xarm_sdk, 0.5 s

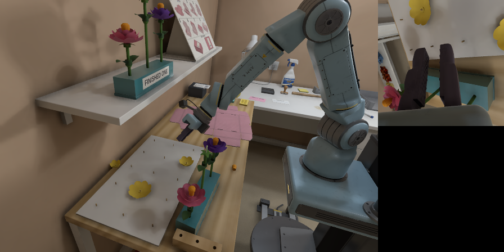R 581 199 152, 52 41 -75, -6 -86 -51, 14. Base. Camera 390 753 535, 25 -83 -50, -95 -32 6
arm.set_servo_cartesian([581.2, 199.2, 152.3, -145.5, -25.1, -20.2])
arm.set_gripper_position(167)
base.move(0.0, 0.0, 0.0)

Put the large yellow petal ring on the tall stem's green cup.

arm.set_servo_cartesian([642.3, 251.1, 66.8, -132.2, -14.5, -16.3])
